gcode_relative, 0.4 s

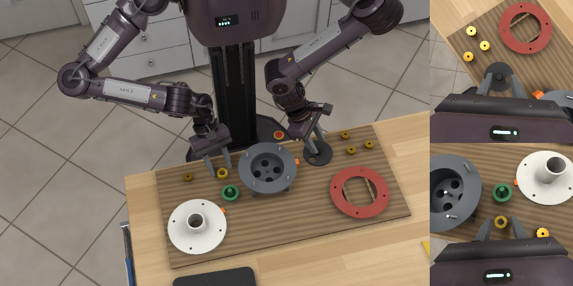R 425 -127 50, 52 14 -84, 27 -96 0, 44. L 419 162 73, 29 35 -89, 78 -63 0, 40. Base. Camera 1159 -160 1366, -53 2 -85, 17 98 -8

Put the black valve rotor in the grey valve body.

T1 G91 G1 X-0.7 Y0.6 Z0.6
T2 G91 G1 X0.1 Y2.8 Z-1.5
